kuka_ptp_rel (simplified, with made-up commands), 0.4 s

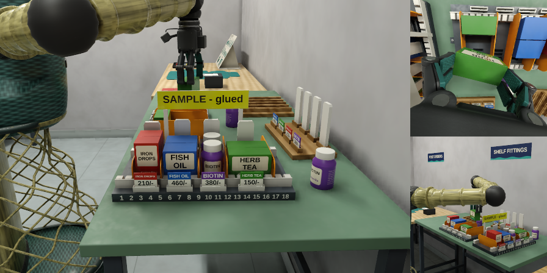R joints 105 77 85 126 -82 -96 83, 560 -385 199, 1 0 -100, 57 82 0, 96. Torso joints 610. Base. Camera 222 -1395 384, 33 88 -33, 93 -36 -1

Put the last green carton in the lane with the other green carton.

PTP_REL {A1 -0.71, A2 2.17, A3 -1.82, A4 4.34, A5 -1.78, A6 2.14, A7 -11.08}
GRIP(92.7)
